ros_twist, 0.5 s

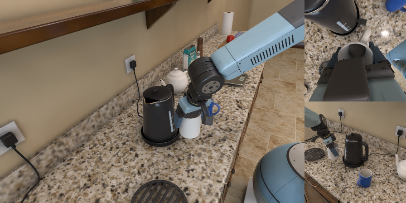R 325 -540 1072, -20 -31 -93, -82 57 -1, 81. Camera 836 -325 1514, -68 -49 -54, -53 84 -9

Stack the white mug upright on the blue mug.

twist: {linear: {x: -0.224, y: -0.005, z: 0.040}, angular: {x: 0.00, y: 0.01, z: 0.20}}
gripper: {position: 0.071}
